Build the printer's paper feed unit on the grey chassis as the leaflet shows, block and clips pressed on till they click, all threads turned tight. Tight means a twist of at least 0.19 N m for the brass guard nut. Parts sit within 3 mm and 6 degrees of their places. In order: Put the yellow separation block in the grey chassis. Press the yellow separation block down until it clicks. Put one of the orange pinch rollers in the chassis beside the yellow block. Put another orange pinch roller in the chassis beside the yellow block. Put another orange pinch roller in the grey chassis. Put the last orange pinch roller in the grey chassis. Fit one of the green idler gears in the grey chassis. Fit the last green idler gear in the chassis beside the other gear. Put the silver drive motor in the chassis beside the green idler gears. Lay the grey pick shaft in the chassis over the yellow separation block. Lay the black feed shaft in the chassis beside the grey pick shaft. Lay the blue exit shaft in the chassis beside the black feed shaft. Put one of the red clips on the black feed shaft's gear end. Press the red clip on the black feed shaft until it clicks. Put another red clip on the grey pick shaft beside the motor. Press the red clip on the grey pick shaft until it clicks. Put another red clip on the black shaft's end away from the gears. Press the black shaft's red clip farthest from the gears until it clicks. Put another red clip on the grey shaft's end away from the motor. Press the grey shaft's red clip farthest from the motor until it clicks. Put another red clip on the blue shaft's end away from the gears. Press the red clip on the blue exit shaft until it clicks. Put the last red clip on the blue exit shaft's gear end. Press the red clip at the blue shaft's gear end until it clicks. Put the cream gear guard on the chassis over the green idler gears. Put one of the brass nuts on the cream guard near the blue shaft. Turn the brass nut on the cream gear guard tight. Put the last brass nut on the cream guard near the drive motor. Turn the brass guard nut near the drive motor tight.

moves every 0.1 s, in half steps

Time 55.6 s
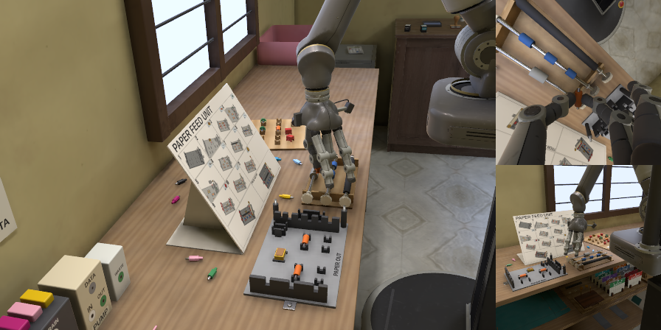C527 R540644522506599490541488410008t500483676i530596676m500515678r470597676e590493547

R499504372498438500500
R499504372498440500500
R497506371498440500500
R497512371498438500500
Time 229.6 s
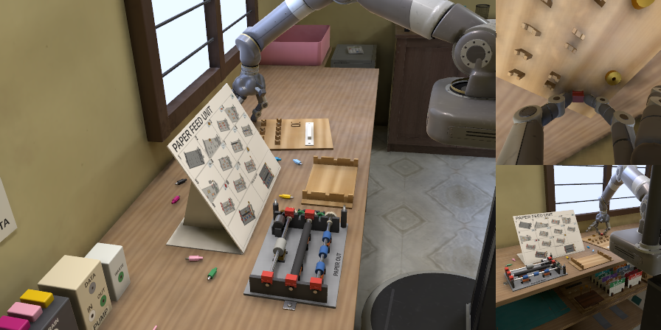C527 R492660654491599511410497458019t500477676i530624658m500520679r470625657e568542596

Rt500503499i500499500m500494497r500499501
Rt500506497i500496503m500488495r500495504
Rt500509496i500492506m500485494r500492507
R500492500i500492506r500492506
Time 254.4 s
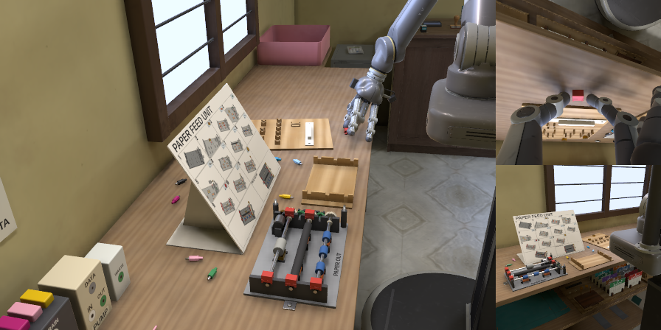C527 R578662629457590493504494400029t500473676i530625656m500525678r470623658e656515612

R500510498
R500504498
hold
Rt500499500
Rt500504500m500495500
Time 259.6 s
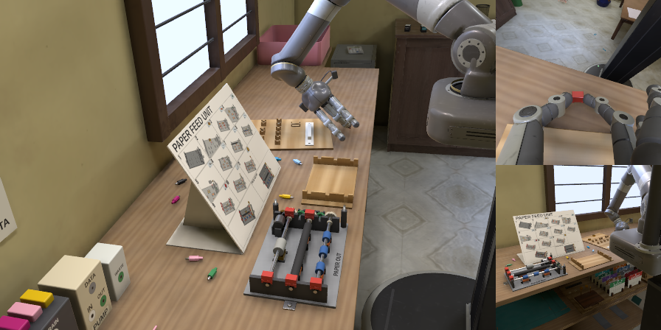C527 R574657629571569492498491400018t500477676i530619661m500519678r470619661e580534604

hold
R502500500
hold
R502500502
hold
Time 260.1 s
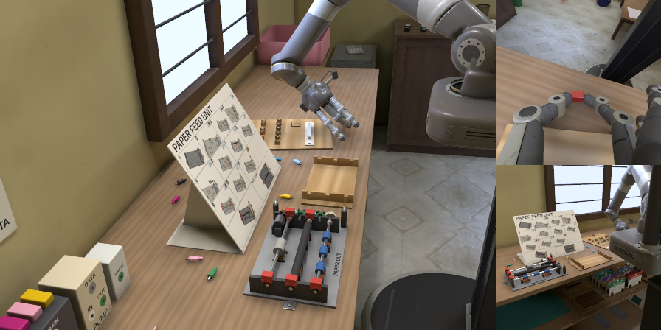C527 R574657629571570492498491400018t500477676i530619661m500519678r470619661e581534604

hold
R500506498
R500512498
R498516498500498500500
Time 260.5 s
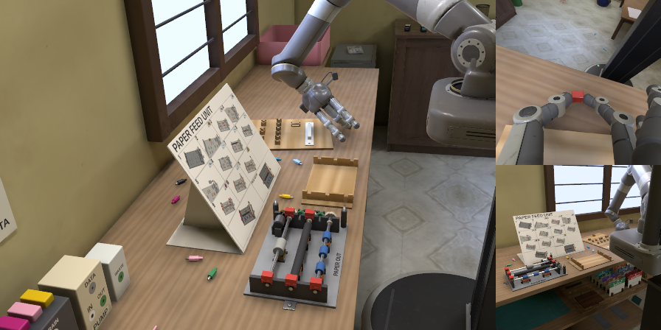C527 R574659629572569492498491400018t500477676i530619661m500519678r470619661e580534605

R498518500
R500516500
R500512500
R500506500
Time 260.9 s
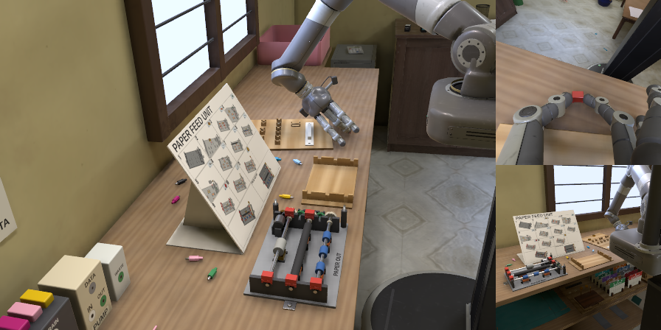C527 R574662629572569493498491400018t500477676i530619661m500519678r470619661e579537605

hold
hold
Rt500502499i500503498m500496498r500502498
Rt500501500i500501499m500498500r500501499
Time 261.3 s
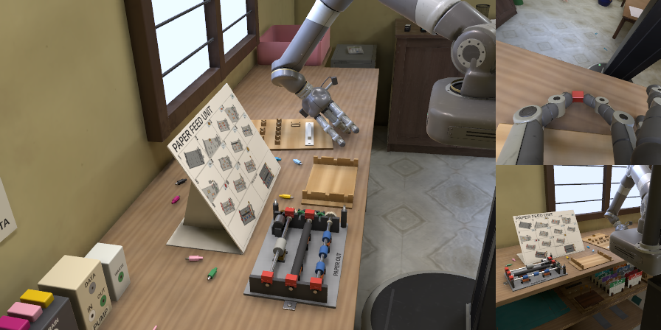C527 R574662629572570493498491400018t500477676i530620661m500519678r470619661e579537605

Rt500499500i500499500m500501500r500500501
Rt500498500m500502500r500499501
Rt500496500m500503500
Rt500496500m500504500
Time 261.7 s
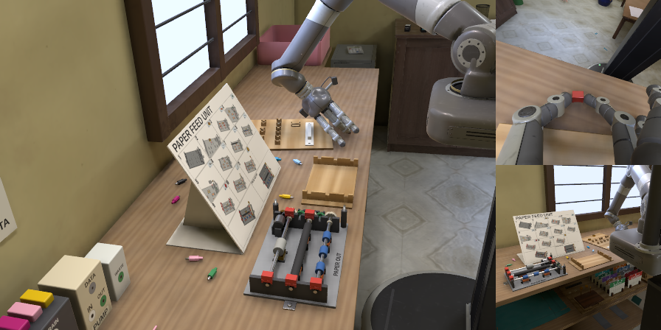C527 R574662629572570493498491400022t500475676i530618661m500521678r470619662e579537605

Ri500501500m500504500r500501499
Rt500499500i500503499r500504497
Ri500503498r500505497
Ri500504497r500504497
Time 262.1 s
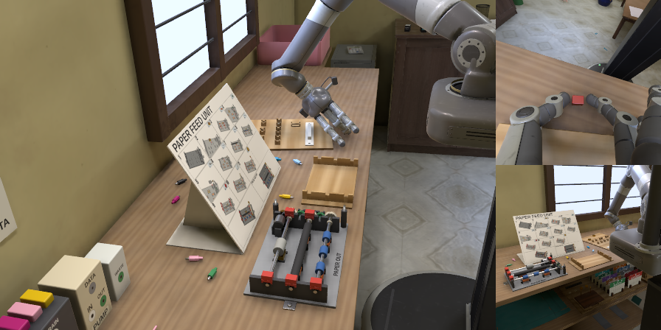C527 R574662629572570493498491400028t500473676i530622659m500524678r470622659e579537605

Rr500503498
Ri500505496
Ri500503497
R500498500
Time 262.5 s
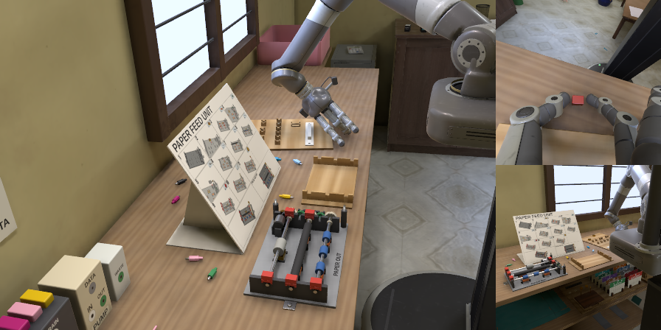C527 R574662629572570493498491400029t500473676i530624658m500525678r470625657e579537605

R500492500
R500484500
R500468500
R500460500
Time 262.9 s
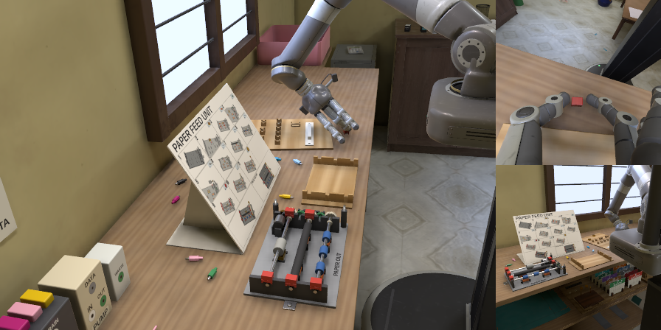C527 R574658629572570493499491400029t500473676i530625657m500525678r470625657e580534604

R500472500
hold
hold
hold
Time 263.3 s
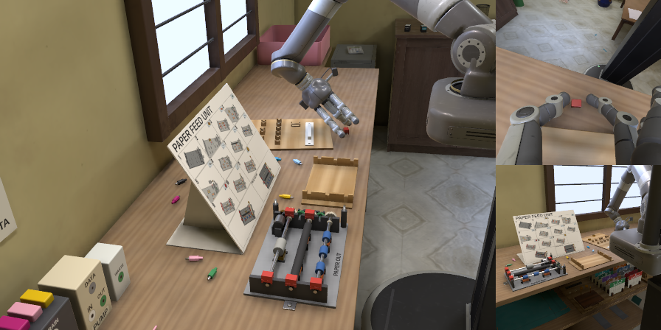C527 R574655629571570493498491400029t500473676i530625657m500525678r470625657e581532603

R502496500500518510500m500499500
R504492503502540521500t500503499i500498502m500494498r500499501
R509490506506556532500t500502500i500501500m500498500r500500499
R508490503511566539500t500503499i500499501m500496499r500499500e604448531
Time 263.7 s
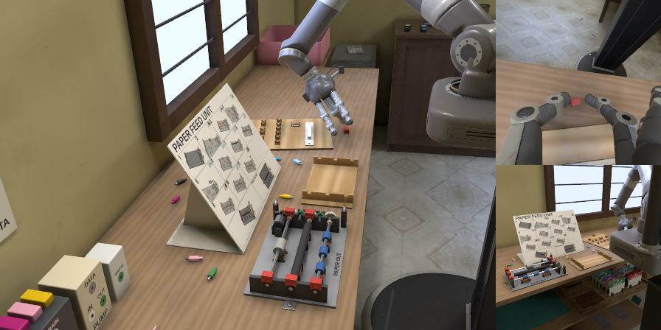C527 R574654629557579478474492404024t500474676i530624657m500521677r470625657e591527608

R508486503515570539500t500501501i500500499m500502501r500500499
R508486501520570538500r500505496
R506488499524572535500i500503497r500505496
R505488497529572530500i500503497m500501500
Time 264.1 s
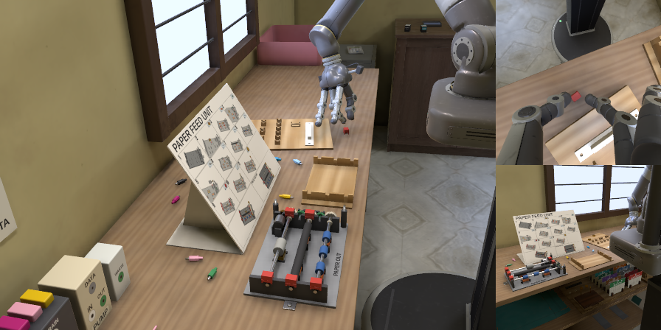C527 R575652629518594471430492429024t500475676i530620661m500523678r470622659e613513608

R507488497534570526500i500503497
R505490495535570522500i500503497
R505492495532562516500t500500499i500503497
R501492496529552509500i500503497
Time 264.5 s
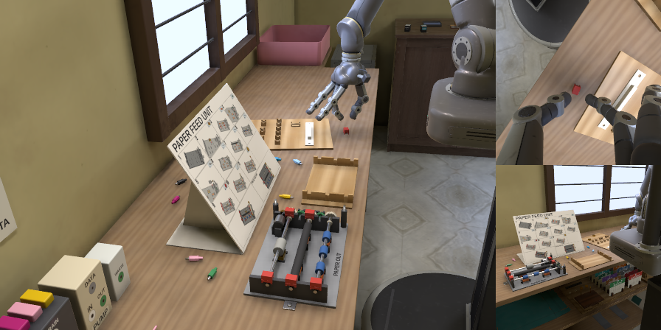C527 R575650628493600494404492472025t500475676i530619662m500523678r470625657e620499595

R501496496528544505500
R501508496522534504500i500506494
R499516496516524503500
R500512500508512499500
